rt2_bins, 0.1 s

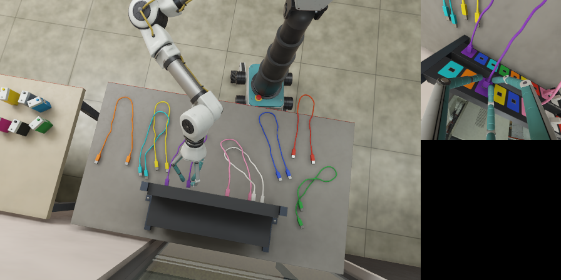R 660 -407 178, 57 -8 -82, 15 99 1, 21, tips 0 -29 199, 10 4 198, -9 5 198. Base. Camera 713 -331 1218, -20 -1 -98, -3 100 0

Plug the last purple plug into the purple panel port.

0 127 128 128 128 128 128 224 128 128 128 128 129 128 128 128 128 128 128 128
